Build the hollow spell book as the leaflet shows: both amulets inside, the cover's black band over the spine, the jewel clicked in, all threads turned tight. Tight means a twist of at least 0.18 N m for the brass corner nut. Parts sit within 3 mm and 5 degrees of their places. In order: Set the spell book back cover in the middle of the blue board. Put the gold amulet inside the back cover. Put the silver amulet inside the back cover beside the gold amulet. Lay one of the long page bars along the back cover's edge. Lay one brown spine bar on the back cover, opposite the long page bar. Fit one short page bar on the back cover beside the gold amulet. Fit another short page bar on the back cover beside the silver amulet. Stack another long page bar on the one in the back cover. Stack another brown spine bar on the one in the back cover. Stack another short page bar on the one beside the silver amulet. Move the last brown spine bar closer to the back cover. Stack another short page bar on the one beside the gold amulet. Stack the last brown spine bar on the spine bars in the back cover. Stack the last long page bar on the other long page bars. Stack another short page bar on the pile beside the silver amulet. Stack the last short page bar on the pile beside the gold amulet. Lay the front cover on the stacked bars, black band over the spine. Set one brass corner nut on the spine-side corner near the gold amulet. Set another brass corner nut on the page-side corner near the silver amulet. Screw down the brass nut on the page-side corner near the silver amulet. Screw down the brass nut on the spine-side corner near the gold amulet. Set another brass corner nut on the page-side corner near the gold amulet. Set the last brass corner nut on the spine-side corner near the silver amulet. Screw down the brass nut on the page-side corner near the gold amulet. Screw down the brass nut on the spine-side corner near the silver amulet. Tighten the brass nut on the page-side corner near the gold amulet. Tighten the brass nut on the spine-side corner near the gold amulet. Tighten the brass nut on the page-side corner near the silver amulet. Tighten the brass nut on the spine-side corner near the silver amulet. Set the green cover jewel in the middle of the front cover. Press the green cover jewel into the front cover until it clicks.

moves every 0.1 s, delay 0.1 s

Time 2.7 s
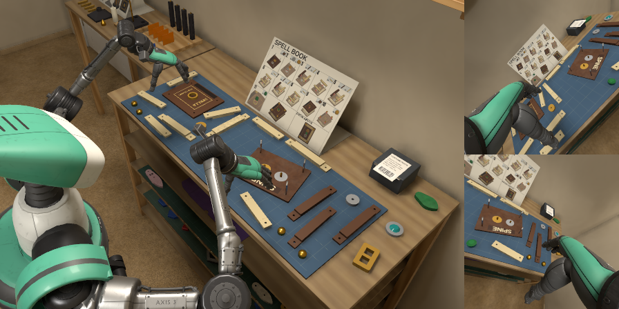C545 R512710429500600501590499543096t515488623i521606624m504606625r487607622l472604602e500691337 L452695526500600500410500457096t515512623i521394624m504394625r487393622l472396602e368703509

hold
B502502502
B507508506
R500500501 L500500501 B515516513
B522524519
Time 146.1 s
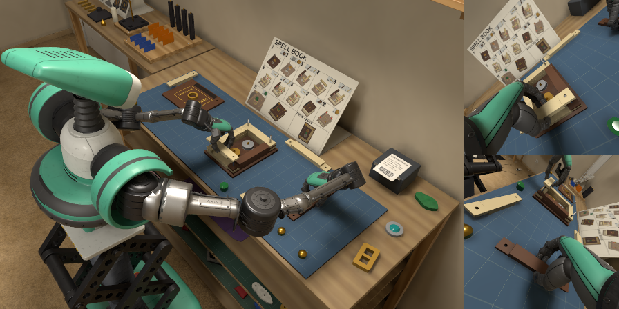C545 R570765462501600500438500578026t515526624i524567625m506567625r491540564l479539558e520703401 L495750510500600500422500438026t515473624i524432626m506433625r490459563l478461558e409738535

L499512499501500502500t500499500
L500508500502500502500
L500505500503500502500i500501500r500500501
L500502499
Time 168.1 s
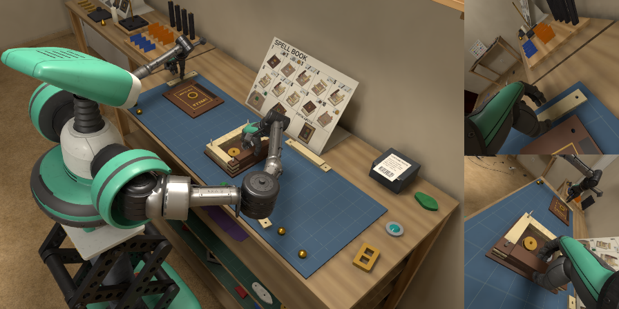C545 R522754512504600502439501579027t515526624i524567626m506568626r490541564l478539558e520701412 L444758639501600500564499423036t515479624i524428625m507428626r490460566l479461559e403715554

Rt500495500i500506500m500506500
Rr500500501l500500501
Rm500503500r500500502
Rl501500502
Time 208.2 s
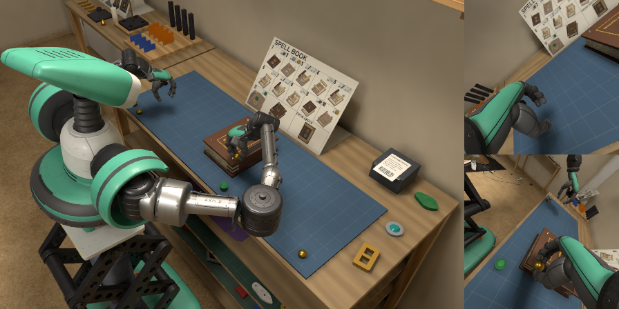C545 R508742494501600500435501576018t515530624i524563625m506562625r490543556l478542551e520692394 L436739573502600502427502432034t515478624i524429625m506429625r490459566l479461559e340725542

R496509506 L447500534499466501500
R499506500 L447501533500466501500
L448504532500467501500
L456519527499473501500
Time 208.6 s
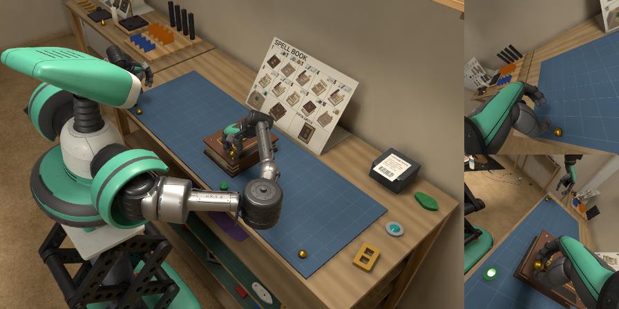C545 R505745499501600500435500576017t515530624i524563625m506561625r490543556l478542551e521693399 L414739587501600502467502406034t515478624i524429625m506428625r490459566l479461559e335730534

L467534521499479501500
Rt502507498m499498499 L481541512499488501500e494509483
Rt502506499i499494499 L492539504
Rm500499500 L498530500500499501500
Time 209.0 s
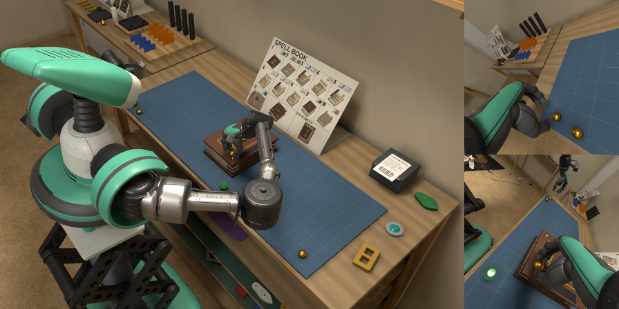C545 R505745499501600501435500576018t515530624i524563625m506561625r490543556l478542551e521693399 L400750596501600501497501400034t515478624i524429625m506428625r490459566l479461559e333735527

L500518499
L500509499
hold
hold
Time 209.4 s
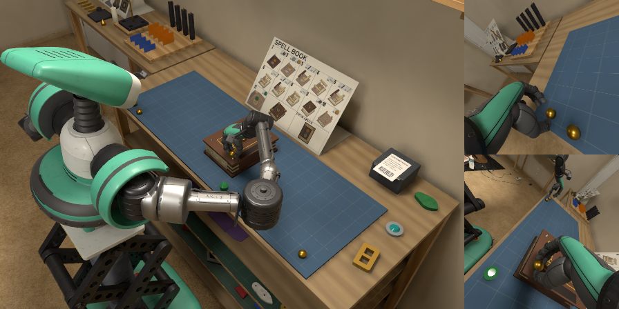C545 R505745499501600501435500576018t515529624i524563626m506561625r490543556l478542551e521693399 L400759596500600502498502400034t515478624i524429625m506428625r490459566l479461559e332736524

hold
Rt501507498m500499499
hold
Rt501508498
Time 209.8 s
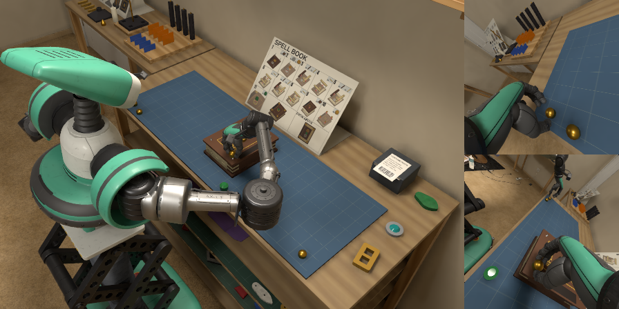C545 R505745499501600501435500576018t515529624i524563626m506561625r490543556l478542551e521693399 L400759596500600501498501400034t515478624i524429625m506428625r490459566l479461559e332736524

hold
hold
R500501500 L500503501499500500500
R501502500 L501507502499499500500
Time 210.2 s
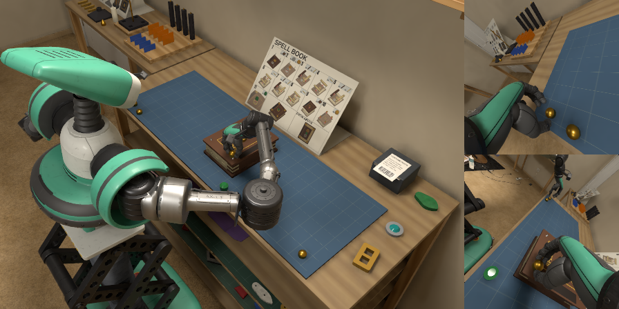C545 R505745499501600501435500576018t515530624i524563626m506561625r490543556l478542551e521693399 L400759596500600501498501400034t515478624i524429625m506428625r490459566l479461559e332736524

R501504501 L501511502
R500505501 L501513501t500498500i500502500m500502500
R500505500 L500512500t500493500i500508500m500508500
R500505499 L499508500t500489500i500510500m500511500
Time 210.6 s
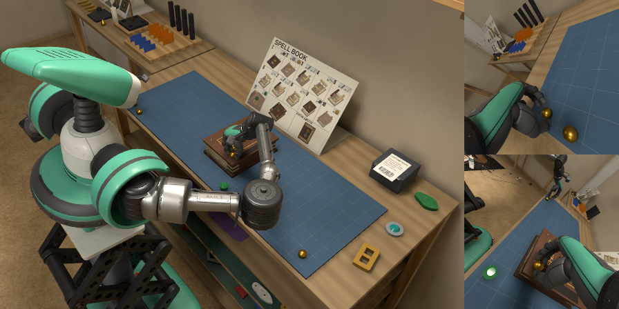C545 R505747499501600501435500576018t515530624i524563626m506561625r490543556l478542551e521694399 L400764597500600500499500400032t515477624i524430625m506430625r490459566l479461559e333737523

L500504500t500497500i500501500m500501500r500500499
L500501499t501495499i499500499m500500499r500500497l500500498
Lt501492497i499502498m500501498l500500497
Lr500500497
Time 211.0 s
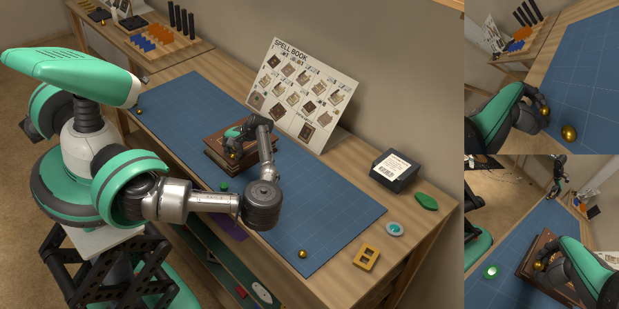C545 R505748499501600501435500576018t515530624i524563626m506562625r490543556l478542551e521694399 L400766597500600501499501400022t515471624i524435625m506434625r490459565l479461559e332738522

Lt501492498i500506499m500504499r500500497l501500497
Lt500497500i500504500m500503500r500500497
Lr500500497l501499498
Lt500495499r500500497l500500498
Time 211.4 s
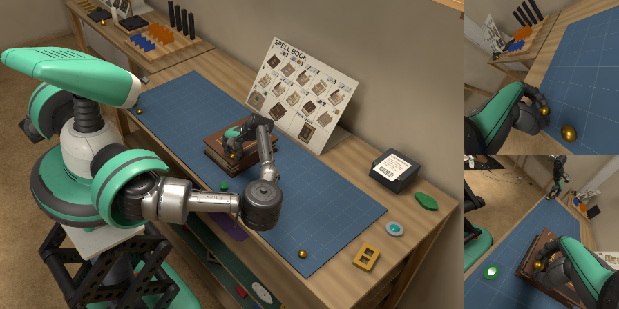C545 R505748499501600501435500576018t515530624i524563626m506562625r490543556l478542551e521694399 L400766597500600501499501400020t515470624i524436625m506435625r490460561l479461555e332738522

Lt501494499i499504499m500503499l500500498
hold
L500499500t501493499r500499498l500499499
L500493500
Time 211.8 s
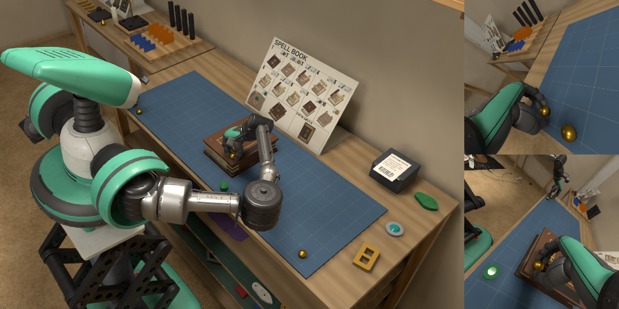C545 R505748499501600501435500576018t515530624i524563626m506562625r490543556l478542551e521694399 L400766597500600501499501400020t515470624i524436625m506436625r490460558l479461553e332738522

L500484500
L500469500r499499499l500499499e501492511
L502457500e502488518
L511452496e507485526
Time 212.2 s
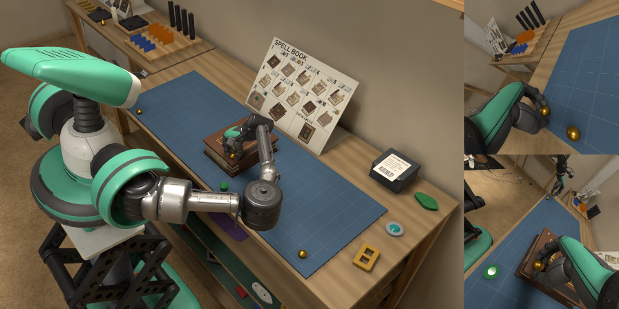C545 R505748499501600501435500576018t515530624i524563626m506562625r490543556l478542551e521694399 L400756597500600501499501400019t515470624i524436625m506436625r490459557l478459552e333736524

L523457491499500500500t500492498i499505499m500504499r500498499
R500500500500499500500 L539472486499499500500t501490497
L550489482m500505499
L554498479500498500500l500499500
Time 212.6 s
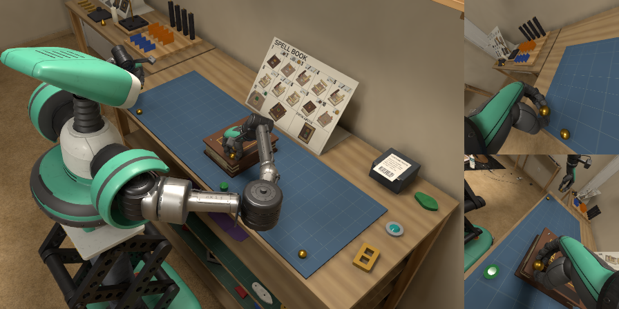C545 R505748499501600501435500576018t515530624i524563626m506562625r490543556l478542551e521694399 L410742593500600500500500400019t515470624i523436625m506436625r490457556l478459551e338729537

R500499500 L555500479i499506498
L555500479499498499500
L557500478
L558500477e554499514
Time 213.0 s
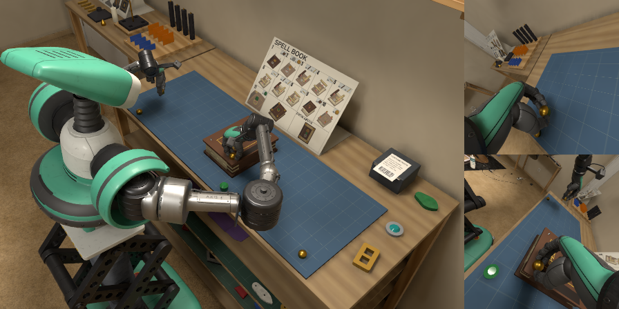C545 R505748499501600501434500575018t515530624i524563626m506562625r490543556l478542551e521694399 L436742583500600499503499400019t515470624i523436625m507436625r490457556l478458551e356727549

L557500478500499499500e546479519
L555499479e545470519
L555499479500499499500e548472513
L555500479500499499500e551477505
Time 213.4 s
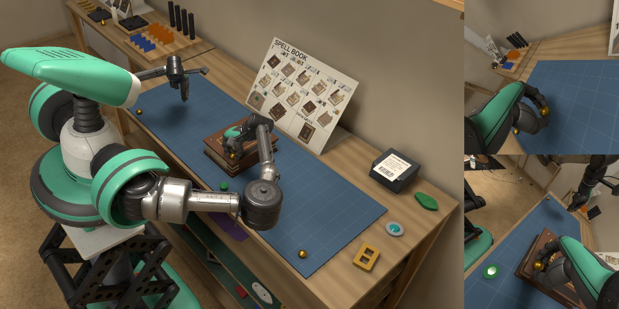C545 R505748499501600501434500575018t515530624i524563626m506562625r490543556l478542551e521694399 L460742573499600499505500400019t515470624i523436625m507436625r490457556l478458551e378722556

L555500478500498499500e553483497
Rt503507499i499493498 L555500478e555489490
L555499478500499499500e555493483
L555499479500499499500e554493477
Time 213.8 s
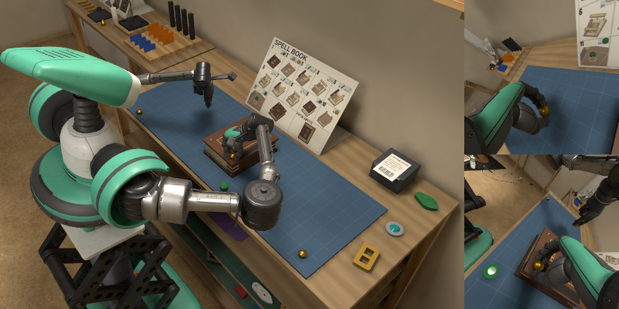C545 R505748499501600501434500575018t515529624i524563626m506561625r490543556l478542551e521694399 L484742564499600499507500400019t515470624i523436625m507436625r490457556l478458551e401714555

L555499478500499499500e552491472
Rt501508498 L554500478500499499500e550488469
L551500480500499499500e546481468
Rt501510497i499491497m500497499 L543502483500499499500e537481470
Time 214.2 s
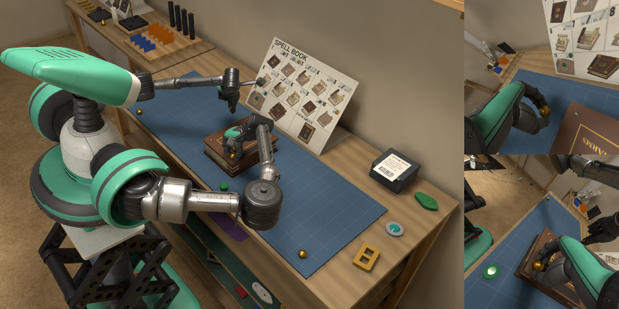C545 R505748499501600501434500575018t516529624i524563626m506561625r490543556l478542551e521694399 L504742556499600499509499400019t515470624i523436625m507436625r490457556l478458551e424710543

L533504487500499499500
L519508493
Rt502511498m500497500 L507509497t500490498i500505499m499505498
L501507499
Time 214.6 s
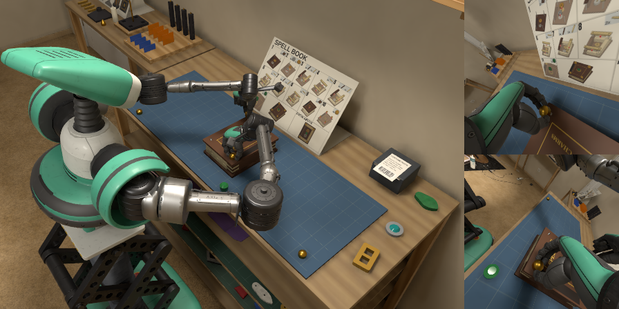C545 R505748499501600501434500575017t515530624i524563625m506561625r490543556l478542551e521694399 L519743550499600499511499401019t515470624i523436625m507436625r490457556l478458551e436704531

Rt502511497 L500503500
hold
hold
hold
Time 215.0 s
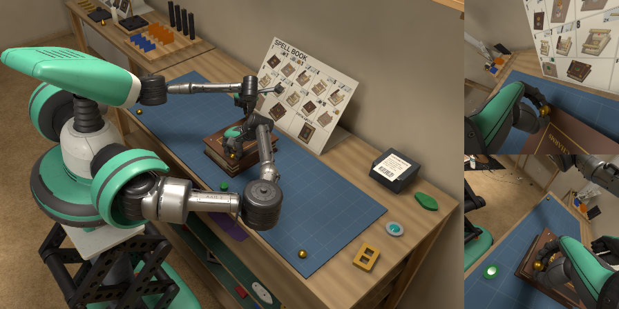C545 R505748499501600501434500575017t515530624i524563625m506561626r490543556l478542551e521694399 L519745550500600499510499401018t514469624i524436625m506436625r490457556l478458551e437704531

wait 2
L499500499
L498502499
L498503499
L499504499
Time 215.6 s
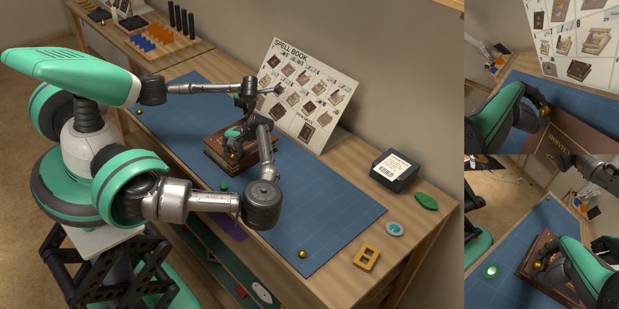C545 R505748499501600501434500575017t515530624i524563625m506561626r490543556l478542551e521694399 L519746550500600499510499401018t514469624i524436625m506436625r490457556l478458551e436705531

L500505500500499500500
L500505500
hold
hold
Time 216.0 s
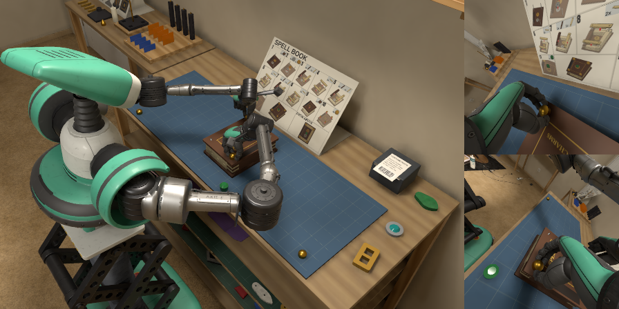C545 R505748499501600501434500575017t515530624i524563625m506561626r490543556l478542551e521694399 L519748550500600499511499401018t514469624i524436625m506437625r490457556l478458551e436706531

hold
hold
Lt502490497
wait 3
R499500499500508500500t501505499i499495499m500499500 L500499500500508500500
R498500498499517500500t500499500i500499500m500499500 L500499501500517500500
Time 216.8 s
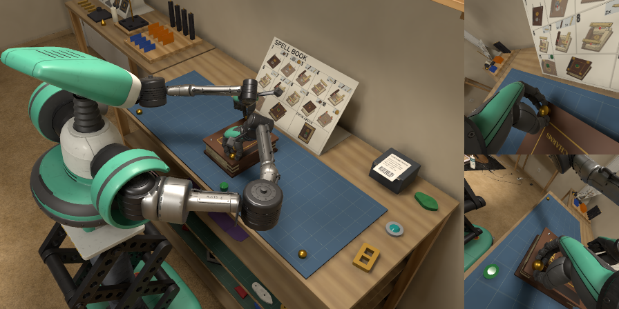C545 R505748499501600501434500575017t515530624i524563625m506561626r490543556l478542551e521694399 L519748550500600499511499401018t514470624i524437625m506437625r490457556l478458551e436706531

R498499498499529500500i500500499m500500499 L500499502500529500500t502491498m501502499
R498499499499538499500t501501500i500500499m500499500e498486483 L500499501500538500500
R499499499500542499500 L500499501499542500500
R500500500500543500500i500500501 L500499501499543500500t500489497
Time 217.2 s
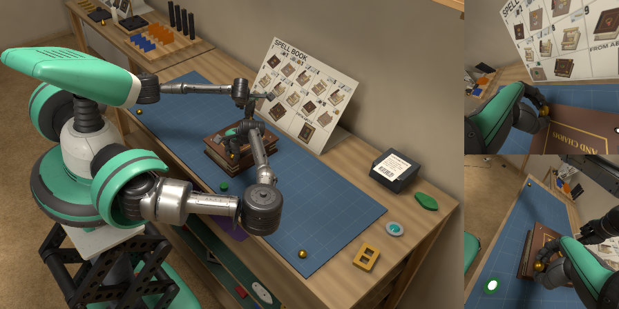C545 R505748499501600499468501595021t515528624i524563625m507563626r490543556l478542551e520691393 L519748550500600500473500404018t515471625i524437625m506438624r490457556l478458551e428709540

R500501500500543500500m500496498 L500500501500543500500e470502524
R500500500499546499500i500499500m500495498 L500500500500546500500
R500500500499549499500t500502500 L499499500499549500500
R499499500500550499500t500502499m499495498 L499499500499550500500
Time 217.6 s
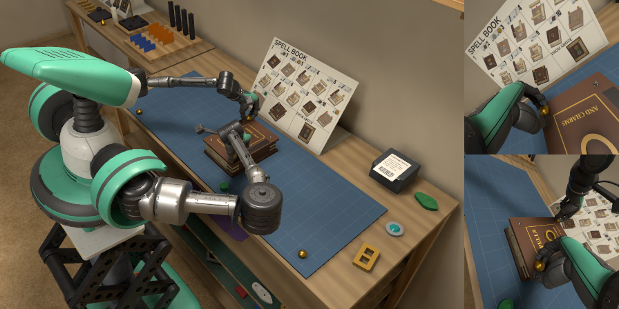C545 R505748498500600498532501595021t515528625i524564626m507563626r490543556l478542551e520690394 L519748550499600500420499440018t516470624i524437625m506437624r490457556l478458551e416709549

R499499500500550499500t501503499i499499500 L499500500499550500500
R499499500499550499500t501504499e498501548 L499500500499550500500
R500499500499550499500m500495498 L500500500499550500500
R499499500498549499500t501505499e492501549 L500499500499549500500
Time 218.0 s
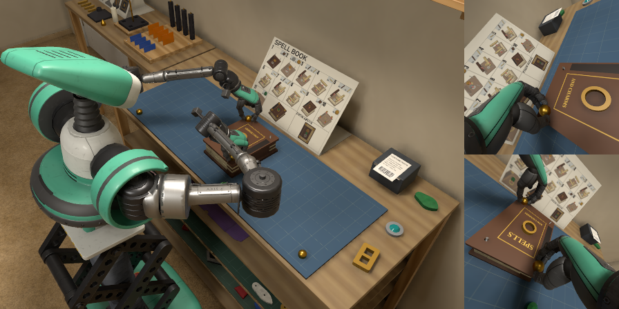C545 R505748498499600499587501549020t515528624i524563626m506562626r490543556l478542551e521691409 L519748550498600501400498508018t515469624i525436625m506436625r490457556l478458551e412710551

R499499500498548499500t502504499i501500500e489489548 L500500500499548500500t500491497i498506498
R499499501499540499500t502500499i501504500m500502499e489480538 L500500500499541500500t500496499i499503499m500502499
R499498501499529499500e491486526 L500499499500529499500t500501500i501500500m500499500
R499498500499512500500t503500499m500503499 L499499499501512500500i500499500
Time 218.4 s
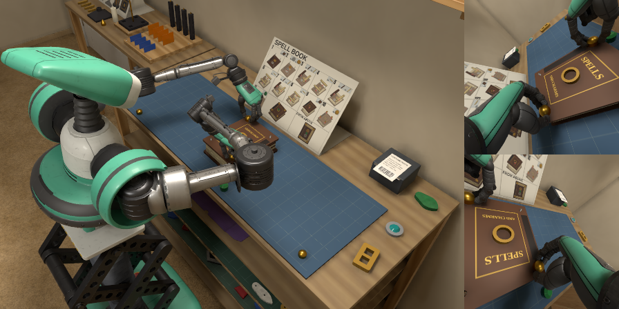C545 R505748499499600500599501485021t514527624i524564626m506561625r490543556l478542551e517688427 L519748550499600500428500569018t515470624i524436625m506437624r490457556l478458551e426705543

R500499499499495500500t502500499 L499499500501494500500t500501500i500498500m500498500
R500499499500477500500 L499499501500477500500t500501500i500497500m500498500
R500500499500463501500m500501501e508490471 L499500500500463500500m500498500
R499500499500455501500t499500500 L499499500500455500500t500501500i500498500
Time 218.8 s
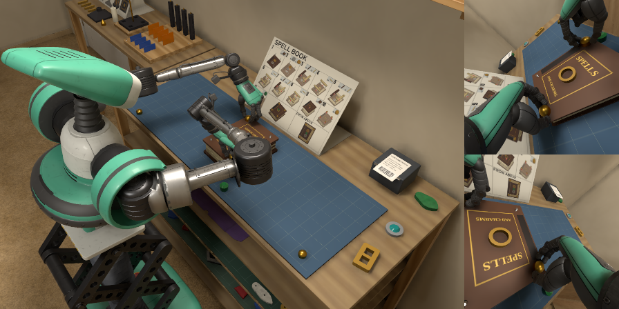C545 R505748499499600499598501482025t517526623i525567626m506564624r490543556l478542551e517686427 L519748550500600501429499570022t515472624i524434625m506434625r490457556l478458551e424706544

R499499499501452500500t498499501 L500499499500452499500m500501500
R500499499501450500500e506497453 L500500498500450499500t500501500m500501500e481509509
R501499500501449501500t499501501i499500500m500503500r500498503l501498502 L500499498500449499500r500501502l500501501
R500499500501448501500m500502500r500499503l500499503 L501498499500448499500t500501500i500501500m500499500r500500503l500500503
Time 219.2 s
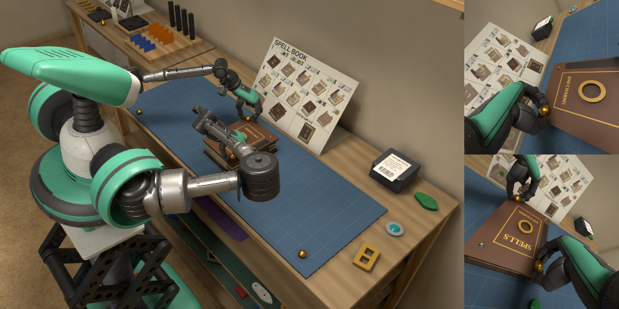C545 R505748499500600498584501554026t516525624i525567626m506565625r490543556l478542551e520683409 L519748550499600501400499503025t515472624i525432625m506434625r490457556l478458551e412710551

R500499499501450501500r500498507l500499504e498500464 L501498500500450500500i499501500r500502505l501502505
R500499499501452501500r500500504l500499503 L501499500500452500500r500500504l500501503
R500499500501456501500r500500504l501498504 L500499500500455500500r500503504l501502504
R501499501501459501500r500500502 L500499500500458500500r500502503
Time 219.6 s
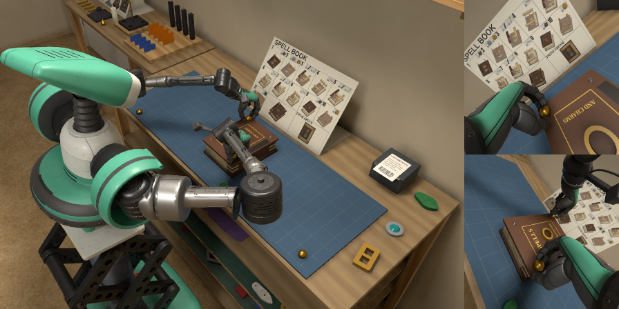C545 R505748498501600498525502597026t515526624i524567626m506567625r490541562l478540555e520683394 L519748550500600499424499435026t515473624i524433625m506433625r490458561l478460555e416711548

R501499501501460501500r500500502l501499503 L500499500500459501500r500501503e530491479
R501499501501460501500e502516506 L500499500500459501500
R500499501501460501500t500502500i500497500m500498500r500499502e502524511 L500499500500460501500i500502500m500501501r500500502l500500502
R499499500501467501500i500498500m500499500 L499500499500468501500i500505500m500504501r500500502
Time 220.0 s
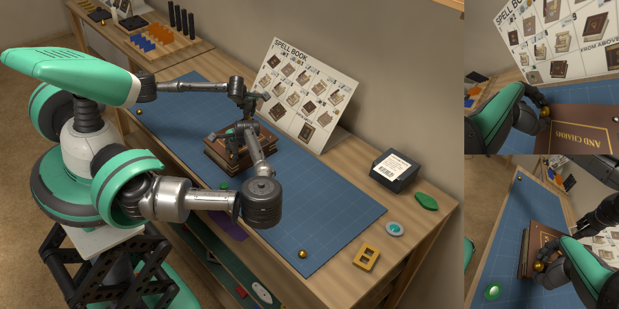C545 R505748499502600499466502594026t515526624i524567626m506567625r490541565l479538559e520686394 L519748550501600499475499403027t515474624i524433625m506433625r490460564l479461558e428709540

R499499500501478501500t500506499i500496499m500497499r500499499l500501499 L499499499500478501500i500502500m500502500
R499500500500494500500t500511497i499494498m500495498r500500497l500500498 L499500500500494501500t500494499i500502499r500500499l501500500
R500499500500510499500t501512497m500495498l501500497 L499499500500510500500t501489498i499503499m500503498r500500497l501500497
R500499500500526499500r500500497l501500497 L499500500500526500500t501486497i499505499m500504498
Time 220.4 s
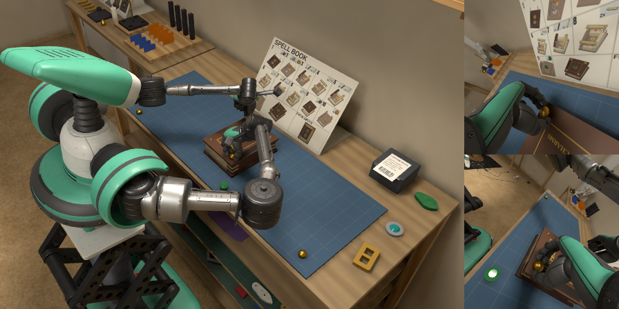C545 R505748498500600500437500578022t515528624i524565625m506565625r490540565l479539559e520692398 L519748550500600499507499400023t515474624i524436625m506435625r490460566l478461560e435706532

R500499501500536499500t501510498m500496499r500500497 L499500501500536500500t501488497r500500497e472505530
R500500500500541500500r500500497l500500498 L499500501500541500500m500504499r500500497l501500497
R499500500500542500500r500500497l500500498 L499500501500542500500t499490497i500505498
R499500500499542500500l500501498 L499500501500543500500r500500497
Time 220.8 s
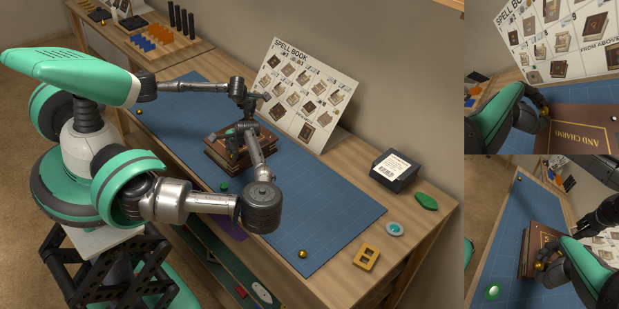C545 R505748498501600499481501598020t515530624i523564625m506565625r490540561l479539555e520688392 L519748550500600499461499408019t517470624i523436625m506436625r490460562l479461556e425709542

R500500500499545500500m500495498r500501497l500501498 L499500501500545500500r500499497l500500498
R500500501499548500500 L499500501500548500500e476499516
R500500501500550499500 L500500501499550500500
R500500500500550499500t502509497r499501499l500501499 L500500501499550500500t498490498i499505499r500499498l500499498
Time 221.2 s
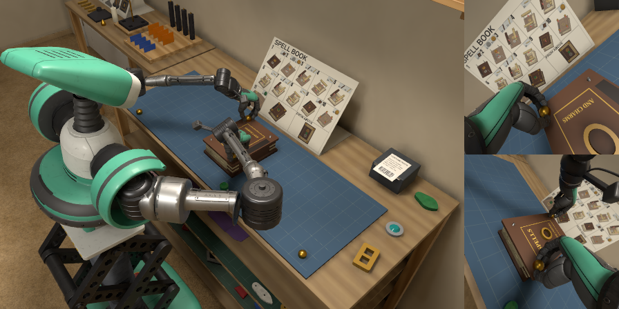C545 R505748498500600498545502589019t515530624i523565625m507565625r491541558l479540552e520687396 L519748550499600500413499452019t516470624i524437625m506436625r490459559l479461553e414710550

R501500500499550499500e499500545 L500500501500550500500
R501500500499551499500 L500500501500550500500
R501499500499550499500r500501499l500501499 L500500501499550500500t498490497r499499499l500499499
R500500500499549500500e490497545 L500500501499549500500
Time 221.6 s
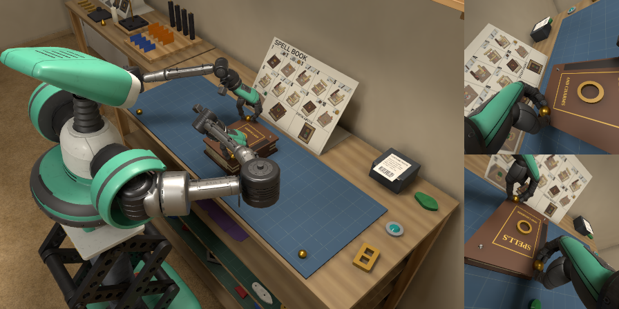C545 R505748498500600499593501536020t515530624i523565625m507564625r490542557l478541552e520688413 L519748550499600501403498522019t516470624i524436625m506436625r490458557l479460552e414709550

R499499500498542500500t501505499i500497499m500497499e488484540 L500500501499543499500t499495498i499503499m500503499r500499500
R499499500499531499500t500501500i500499500m500499500r500499501l500499501e489480529 L500500500499532499500t500499500i500501500m500501500r501501500l500501500
R500499500499519500500t500499500i500501500m500501500 L500500499500519500500t500501500i500499500m500499500
Rt500499500i500502500m500502500 L500499499500509500500t499502500i500499500m500498500
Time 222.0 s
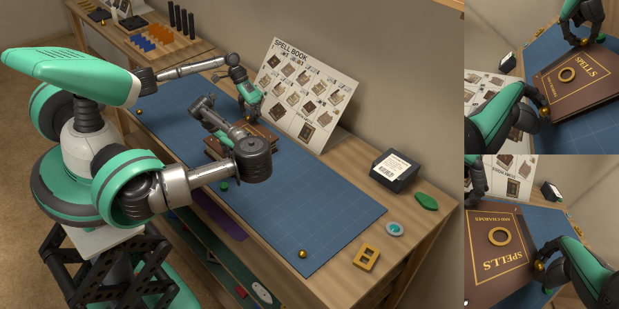C545 R504748499499600499597501477020t515529624i524565625m507565625r490542556l478541551e516684429 L519748550500600500432500574020t517471624i524436625m506435625r490458556l478459551e428704541

Lt499502500i500498500m500498500
R499500500500500500500
hold
Ri500499500 Lr500500501l501500501
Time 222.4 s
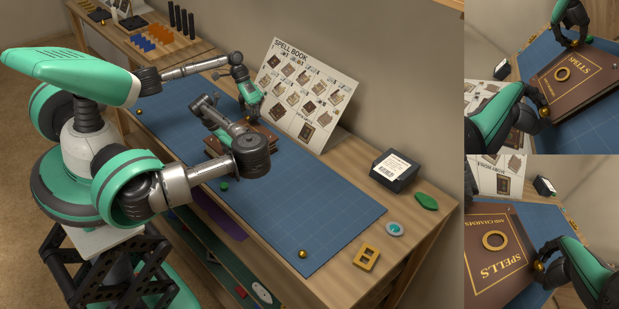C545 R504748499499600499595501470024t515528624i524567625m507566625r490541557l478541552e515684431 L519748550500600500439500579024t516473624i524434625m506433625r491459556l478460551e431701538

R500499500500496500500e500493498 L500500500500496500500r499501504l501501503
R500499500500489500500e500485495 L500500500500489500500l500499504
R500499500500479500500e503481486 L499500500501479500500i500499500r499501506l500501505
R500500499500466500500 L499500500501466500500
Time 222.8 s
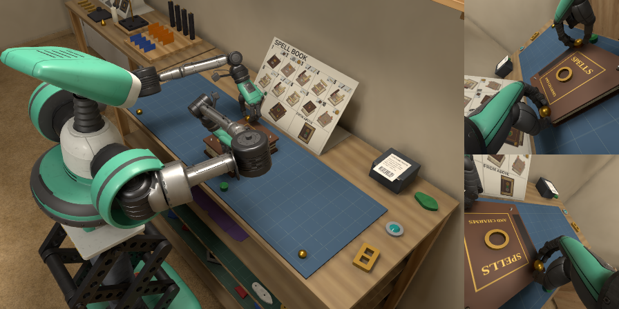C545 R504748499499600499597501474024t515528624i524566625m507567625r490541557l478541552e515681430 L519748550500600500435500576025t516473624i524434625m506433625r490460559l479461553e428703541

R500500499501456500500 L499500499500456499500r500500504l501501504
R500499499501452501500 L500499498500452499500l501500502
R500499499501451500500 L500499498500451499500
R500499499501450500500 L501499498499450499500t499500500r500500501l500500501e490496506
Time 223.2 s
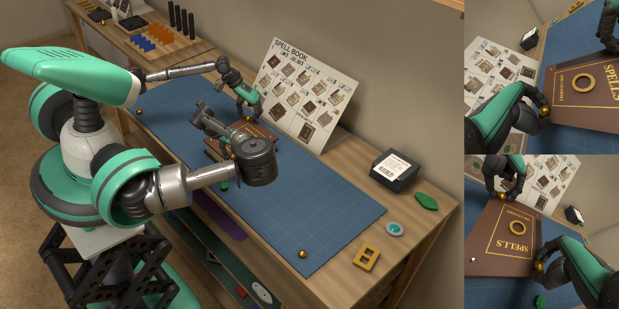C545 R505748499500600498596501527024t515528624i524566625m507567625r490541557l478541552e519678416 L519748551499600501406499533025t516473624i524433625m506433625r490460564l479461558e414709550

R500500500500451500500 L501500499499451499500
R500500500501452501500 L501499500500452500500r500500501
R500500499501454501500i499500500e498501472 L500500499501453500500
R501500499501457501500 L500499500501456500500
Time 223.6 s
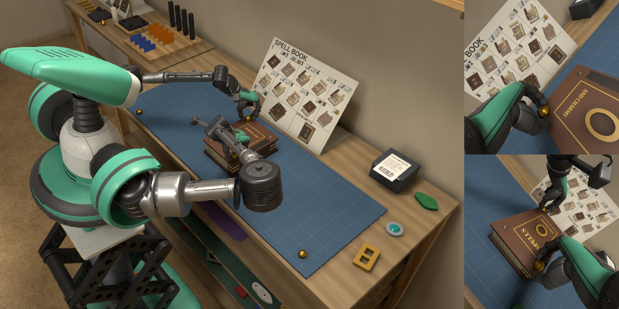C545 R505748499502600498554501584024t515528624i524566625m507567625r490541557l478541552e520679399 L519748550499600500407499462026t515473624i524433625m506433625r490460565l479461559e413708551

R501499500501460501500m500499500 L500499500500459500500
R501499501501461501500 L500499500500460500500e529495480
R500499501501461501500 L500499499500461501500
R500500500501461500500e503525506 L500499500500461501500
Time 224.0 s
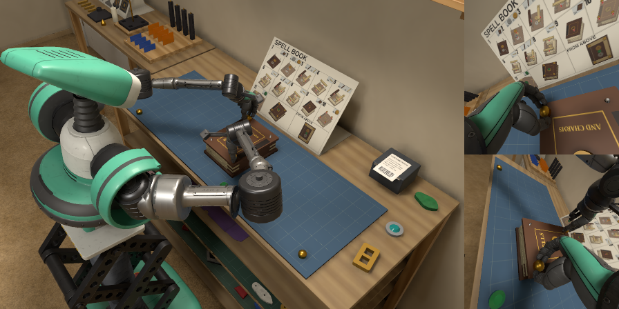C545 R505748498502600499488501599024t515528624i523567625m507567625r490541557l478541552e519680394 L519748550500600499454499411026t515473624i524433625m506433625r490460566l479461560e423708544

R500500500501464500500t499499500i501496500m500496500r500499509l501498508 L500499499500464501500t500496500i500505500m500504500
R500500499500472501500t500503500i500499500m500499500r500499508 L500500499501472501500t500496499i499502499m500502499
R499500500500484500500t500508498i500498499m499497499r500500504l501500504 L499501499501485501500t501492498i499504499m500503499r500499498l500499498
R499500500500501500500t501511497i499497499m499496498r500500497l501501498 L499500500500501500500t501491497m500503498r500500497l501500497
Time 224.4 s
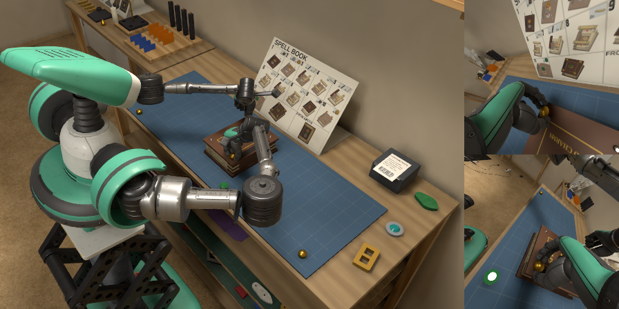C545 R505748498502600501441501581022t515528624i524565625m507565625r490540564l479539558e520688397 L519748550499600499503499400022t515472624i524435625m506435625r490460566l479461560e435705533

R499499500500516500500r500500497 L499499501500516500500i500503500m500504499r500500497l501499497
R500499500500529499500t501510498i500496499m500495498r500500497l501500498 L499499501500529500500t501492498r500500497l501499497
R500499500500537499500t501508498i500495499r500500497l500500498 L499500500499537500500t501491498i499504499r500500497
R499499500500540500500m500494498l500500498 L499500500499540500500t500491498r500500497l500500498e469502529
